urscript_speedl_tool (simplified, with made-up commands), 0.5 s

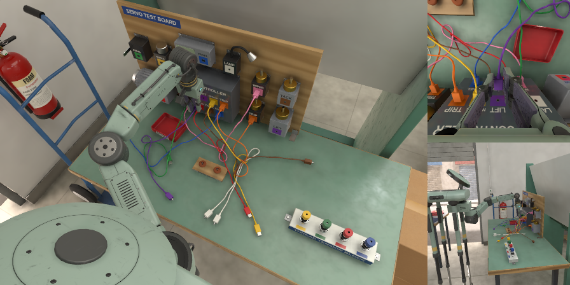R -127 857 758, 4 100 8, -90 0 44, 17. Base. Camera 1008, -5 83 56, 100 6 0

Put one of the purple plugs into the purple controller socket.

speedl(in_tool([-0.039, -0.002, 0.003, 0.02, 0.01, -0.02]), a=5)
rq_move(255)
set_base([0.000, 0.000, 0.000])
